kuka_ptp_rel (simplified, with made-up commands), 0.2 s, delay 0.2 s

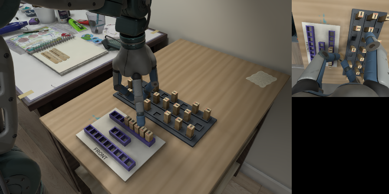R joints 41 -49 12 102 0 66 47, 548 -58 114, 0 0 -100, 77 -64 0, 9, tips 0 -14 157, 99 0 155, 0 14 156, -106 0 152. Torso joints 458. Base. Camera 236 -398 499, 54 53 -65, 68 -73 -3

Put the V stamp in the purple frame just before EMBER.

PTP_REL {A1 4.18, A2 -7.04, A3 -0.06, A4 0.28, A5 0.22, A6 -0.04, A7 -9.74}
GRIP(0.0)
